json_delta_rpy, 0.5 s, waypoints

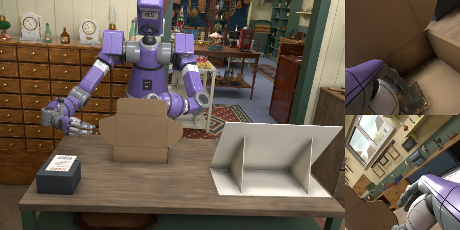R 605 -209 142, 2 98 -17, 99 1 17, 35, tips 15 22 125, 24 72 125, 6 72 125, -10 40 66. L 546 2 19, 2 0 -100, -100 2 -2, 49, tips 14 -14 125, 23 -78 126, 6 -78 125, -10 -43 56. Base. Camera 1776 22 630, -94 7 -33, 5 100 7

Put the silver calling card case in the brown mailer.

{"right": {"position": {"x": -1.0, "y": 0.0, "z": -0.3}, "thumb": {"thumb_x": 0.1, "thumb_y": -0.3, "thumb_z": 0.1}, "index": {"index_x": 0.0, "index_y": 0.1, "index_z": 0.5}, "middle": {"middle_x": -0.2, "middle_y": -0.2, "middle_z": -0.9}, "ring": {"ring_x": 0.0, "ring_y": -0.5, "ring_z": -0.4}}, "left": {"position": {"x": -0.1, "y": 0.2, "z": -0.3}, "rotation": {"roll": 0.4, "pitch": -0.3, "yaw": -0.1}, "grip": 0.60, "thumb": {"thumb_x": 0.0, "thumb_y": 5.8, "thumb_z": 0.0}, "index": {"index_x": 0.2, "index_y": -5.7, "index_z": 0.1}, "middle": {"middle_x": 0.1, "middle_y": -5.9, "middle_z": -0.1}, "ring": {"ring_x": 0.0, "ring_y": 0.4, "ring_z": 0.2}}, "base": {"forward": 0.0, "left": 0.3, "turn_left": 0.0}}
